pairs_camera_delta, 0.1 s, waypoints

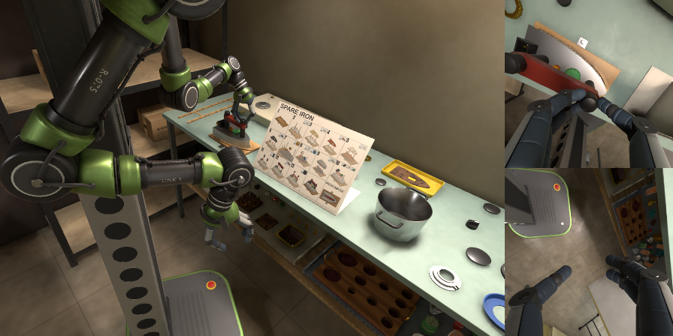R -49 190 798, 25 72 65, 90 -41 11, 49, tips 0 -34 146, 12 32 147, -12 32 147. L -43 -218 1375, -4 80 60, 92 27 -30, 16, tips 0 19 144, 12 -13 146, -12 -15 147. Base. Camera 775, 4 -81 -59

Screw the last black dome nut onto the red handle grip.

R: position x=+0 y=+0 z=+0 grip=+1 thumb thumb_x=+0 thumb_y=+0 thumb_z=+0 index index_x=+0 index_y=+0 index_z=+0 middle middle_x=+0 middle_y=+0 middle_z=+0 | L: position x=+0 y=+0 z=-1 rotation rx=-1.6 ry=+19.2 rz=+13.9 grip=-15 thumb thumb_x=+0 thumb_y=-3 thumb_z=-1 index index_x=+0 index_y=+2 index_z=-1 middle middle_x=+0 middle_y=+3 middle_z=-1 | base forward=+0 left=-1 turn_left=+0.0
